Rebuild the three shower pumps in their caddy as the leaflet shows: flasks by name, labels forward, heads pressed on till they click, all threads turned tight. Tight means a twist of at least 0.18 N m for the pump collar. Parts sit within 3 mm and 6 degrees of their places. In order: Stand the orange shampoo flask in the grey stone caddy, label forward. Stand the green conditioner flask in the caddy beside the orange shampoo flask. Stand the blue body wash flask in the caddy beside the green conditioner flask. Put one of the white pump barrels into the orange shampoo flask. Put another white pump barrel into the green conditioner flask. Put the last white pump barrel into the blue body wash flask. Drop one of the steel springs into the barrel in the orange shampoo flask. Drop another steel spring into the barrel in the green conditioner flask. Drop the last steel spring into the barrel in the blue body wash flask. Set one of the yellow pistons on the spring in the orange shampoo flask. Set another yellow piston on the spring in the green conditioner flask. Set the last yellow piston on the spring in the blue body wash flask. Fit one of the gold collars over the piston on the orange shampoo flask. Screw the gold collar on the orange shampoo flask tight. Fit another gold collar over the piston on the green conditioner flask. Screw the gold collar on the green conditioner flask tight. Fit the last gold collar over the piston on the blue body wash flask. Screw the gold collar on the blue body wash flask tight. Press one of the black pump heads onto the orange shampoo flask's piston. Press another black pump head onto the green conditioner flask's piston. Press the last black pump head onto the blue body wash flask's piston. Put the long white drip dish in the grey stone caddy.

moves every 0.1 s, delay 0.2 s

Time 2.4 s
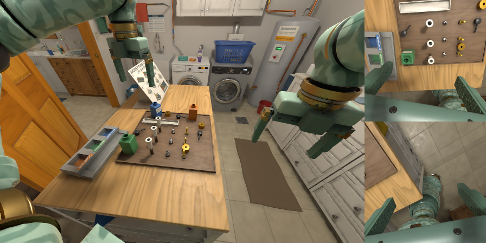C540 R561560298501600501592500461110e610509246 L461541351501600500592499460110e405508309 E523539

B505490491
B505490490
B504490491
B504491491
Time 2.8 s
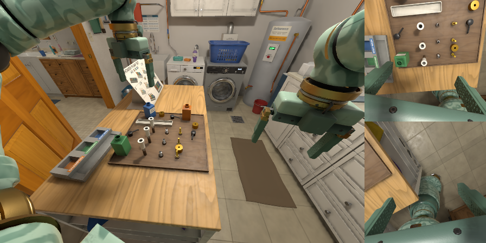C540 R561560298501600501592500461110e610509246 L461541351501600500592499460110e405508309 E523539

B505491491
B505491491
B504491492
B504492493
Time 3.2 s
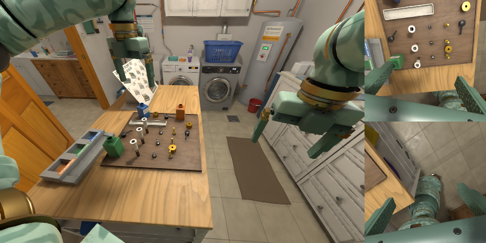C540 R561560298501600501592500461110e610509246 L461541351501600500592499460110e405508309 E523539

B504493494
B503494494
B503494494
B502495495
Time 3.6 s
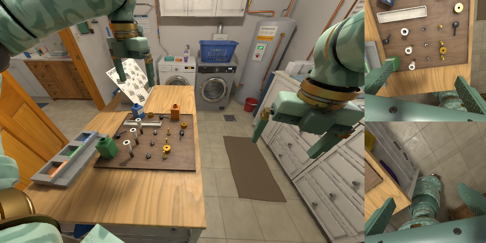C540 R561560298501600501592500461110e611509246 L461541351501600500592499460110e405508310 E523539

B502495496
B502496497
B502497498
B501499498
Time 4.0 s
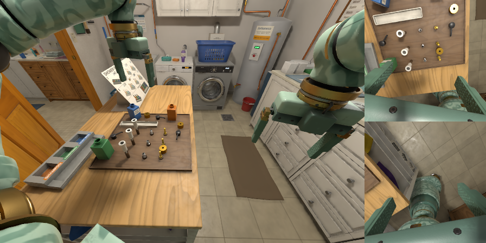C540 R561560298501600501592500461110e611509246 L461541351501600500592499460110e405508310 E523539

hold
hold
hold
hold
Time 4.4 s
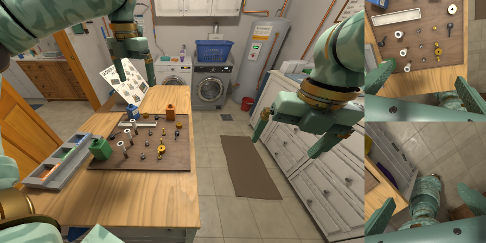C540 R561560298501600501592500461110e611509246 L461541351501600500592499460110e406508310 E523539

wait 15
B500499499
B500491493
B500481484
B499476480
